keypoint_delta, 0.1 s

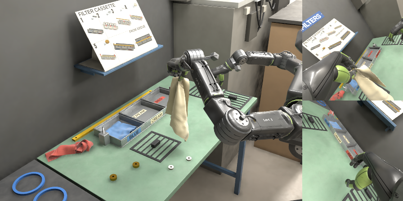R 311 771 1541, -18 98 3, -98 -18 11, 44, tips 15 17 124, 24 77 125, 6 77 125, -10 41 66, -22 39 60. L 93 540 1175, -11 94 32, 31 33 -89, 0, tips 18 -45 122, 24 -58 125, 7 -55 124, -10 -42 56, -22 -42 51. Base. Camera 915, -2 48 88, 100 5 0

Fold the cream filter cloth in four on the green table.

R500500500504501500495499501t500500500i500500500m500500500l500500500 L500500500t500480490i497512496m499510495r500501500l500500500 B500500500
